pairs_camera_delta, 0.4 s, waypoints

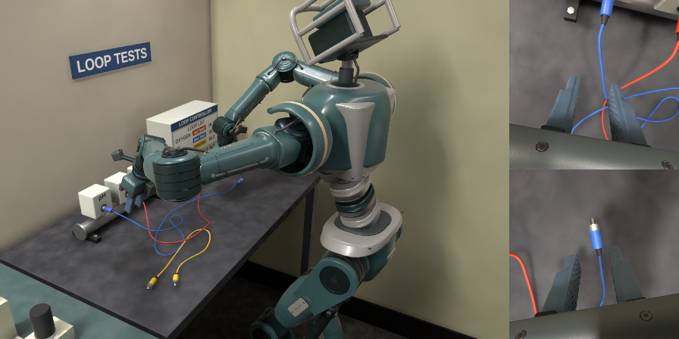R -70 2 1571, 15 68 72, 91 18 -37, 30. L -336 100 1199, -38 74 56, 49 -35 79, 30. Base. Camera 1524, 2 -91 -42

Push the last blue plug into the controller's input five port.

R: position x=+9 y=+20 z=+26 rotation rx=-0.2 ry=-0.6 rz=-0.1 grip=-9 | L: position x=+0 y=+0 z=+0 rotation rx=+0.3 ry=+0.4 rz=+0.3 | base forward=+0 left=+0 turn_left=+0.0
